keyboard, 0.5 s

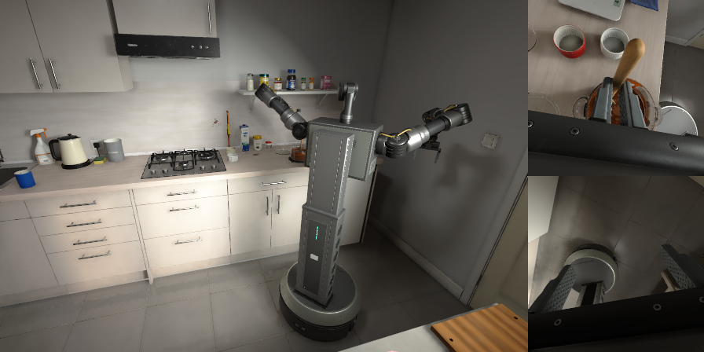R 1052 542 1552, 0 100 0, 81 0 -58, 110. L 307 464 2000, 65 74 18, 27 0 -96, 11. Base. Camera 1618, 0 40 92, 100 -1 0

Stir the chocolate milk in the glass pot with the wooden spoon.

R> s1 L> d37 s59 x11 B 0 0 -0.1
